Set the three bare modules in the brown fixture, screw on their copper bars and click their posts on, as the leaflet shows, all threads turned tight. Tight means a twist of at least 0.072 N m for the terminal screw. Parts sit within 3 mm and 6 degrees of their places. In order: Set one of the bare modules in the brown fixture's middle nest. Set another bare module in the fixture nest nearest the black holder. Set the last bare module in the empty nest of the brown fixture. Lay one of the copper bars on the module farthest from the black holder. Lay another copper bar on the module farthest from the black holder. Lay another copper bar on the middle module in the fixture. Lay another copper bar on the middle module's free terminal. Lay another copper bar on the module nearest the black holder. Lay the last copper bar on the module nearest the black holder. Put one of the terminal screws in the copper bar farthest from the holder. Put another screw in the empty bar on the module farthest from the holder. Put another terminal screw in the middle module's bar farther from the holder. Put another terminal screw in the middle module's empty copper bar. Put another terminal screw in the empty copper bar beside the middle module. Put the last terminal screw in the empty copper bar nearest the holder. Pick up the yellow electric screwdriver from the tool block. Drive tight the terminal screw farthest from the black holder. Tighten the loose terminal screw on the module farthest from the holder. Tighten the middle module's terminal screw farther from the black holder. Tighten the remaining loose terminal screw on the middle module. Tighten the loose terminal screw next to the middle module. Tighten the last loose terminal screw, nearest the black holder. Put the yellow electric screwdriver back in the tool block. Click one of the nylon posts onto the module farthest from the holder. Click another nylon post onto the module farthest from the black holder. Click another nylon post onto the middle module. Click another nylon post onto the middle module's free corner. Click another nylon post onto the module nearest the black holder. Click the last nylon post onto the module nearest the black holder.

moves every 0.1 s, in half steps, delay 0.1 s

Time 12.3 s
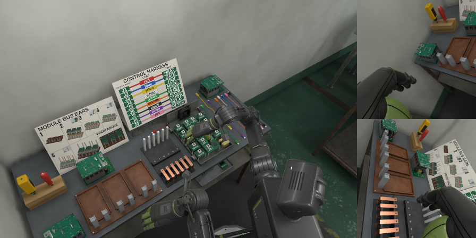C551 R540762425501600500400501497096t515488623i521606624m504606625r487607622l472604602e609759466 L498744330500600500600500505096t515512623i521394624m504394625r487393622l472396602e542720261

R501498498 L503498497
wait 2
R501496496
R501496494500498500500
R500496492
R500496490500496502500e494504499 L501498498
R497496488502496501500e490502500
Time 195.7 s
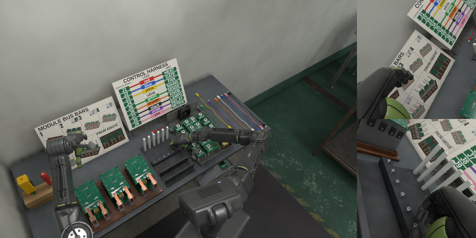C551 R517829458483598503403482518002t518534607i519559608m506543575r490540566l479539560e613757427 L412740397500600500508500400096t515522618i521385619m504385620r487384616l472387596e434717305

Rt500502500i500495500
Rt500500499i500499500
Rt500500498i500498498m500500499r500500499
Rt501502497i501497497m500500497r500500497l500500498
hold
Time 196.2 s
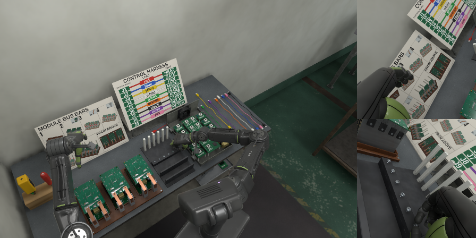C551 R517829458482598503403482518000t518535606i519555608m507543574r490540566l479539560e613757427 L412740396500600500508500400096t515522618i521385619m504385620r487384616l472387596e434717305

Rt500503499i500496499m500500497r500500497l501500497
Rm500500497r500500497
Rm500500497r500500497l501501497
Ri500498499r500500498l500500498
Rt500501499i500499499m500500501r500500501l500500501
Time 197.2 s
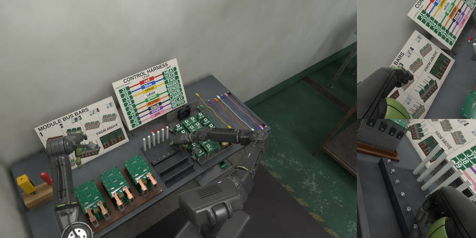C551 R517829458483598503403482518005t518531606i518559607m507543571r490540563l479539557e613757427 L412740397500600500508500400096t515522618i521385619m504385620r487384616l472387596e434717305

Rm500500502r500500502
Rt500501500m499500502r500500502
Rl500500501
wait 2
R500496498
Rt500505500i501495500
hold
R500498498
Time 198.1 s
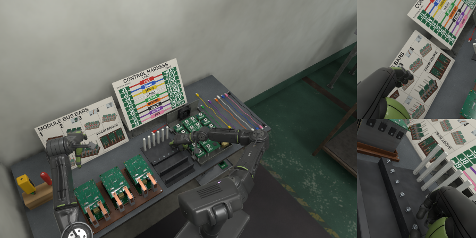C551 R517829458482598503403482518008t518531606i518564608m506543574r490540566l479539559e613757427 L412740396500600500508500400096t515522618i521385619m504385620r487384616l472387596e434717305

Ri500495500
Ri500495500
Rt500501500i500495500
Rt500502500i501495500
Rt500503500i501495500
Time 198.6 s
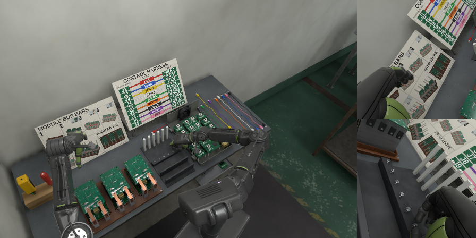C551 R516829458482598503403482518000t518535606i519556608m506543574r490540566l479539559e613757427 L412740396500600500508500400096t515522618i521385619m504385620r487384616l472387596e434717305

Rt500500499i500499499
Rt500502498i500497497m500500498r500500498l500500498
Rm501500497r500500497l501500497
R501498498t501504498i501496498
Rm500500497r500500497l501501497
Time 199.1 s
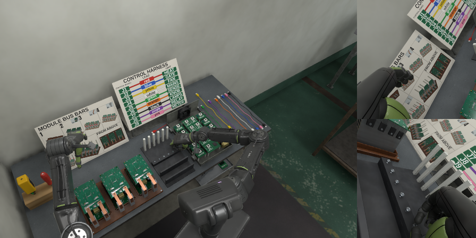C551 R516829458482598503403482518000t517536606i519555607m506543572r490540564l479539557e613757427 L412740396500600500508500400096t515522618i521385619m504385620r487384616l472387596e434717305

Rm500500497r500500497
Rm500500497l500500498
Rm500500497r500500497l500500498
R501490498
R501482498m500500497r500501498l500501498
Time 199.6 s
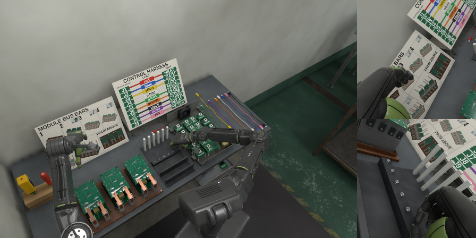C551 R517829458483598503403482518000t518536606i519555607m507543567r491540560l479540554e613757427 L412740397500600500508500400096t515522618i521385619m504385620r487384616l472387596e434717305

R499474496
R499468496
R496450491t500503499m500501499r499501499l500501499
R489436480
R472438451
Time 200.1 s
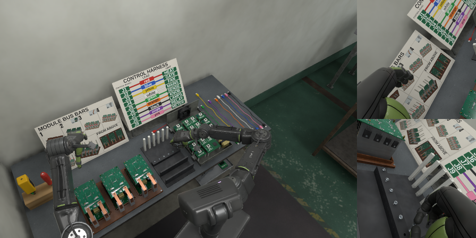C551 R516820457482598503403482518000t518536606i519554608m507544565r490541558l479541552e615755426 L412740397500600500508500400096t515522618i521385619m504385620r487384616l472387596e434717305

R455450422
R446458410t500502499i500498499m500500501r500501500l500500501
R443460407e470510520
R443464409t500503499i500497499e459508524
R440466412e443518528
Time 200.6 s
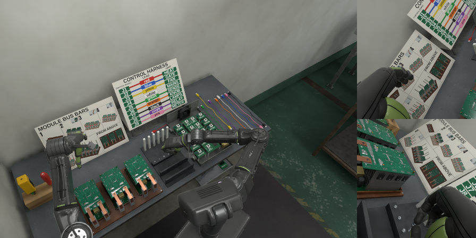C551 R503808436483598504403482517000t518537606i519554607m507544565r490542558l478541553e612755428 L412740396500600500508500400096t515522618i521385619m504385620r487384616l472387596e434717305

R433476415e425530532
R425488417t501504498i501496498m500500499e409536534
R420494422t501503499i501497499m500501500e394536529
R416496423t500502499i500498499m500500501r500499501l501499501
R416496425t500502499m500500502r500499502
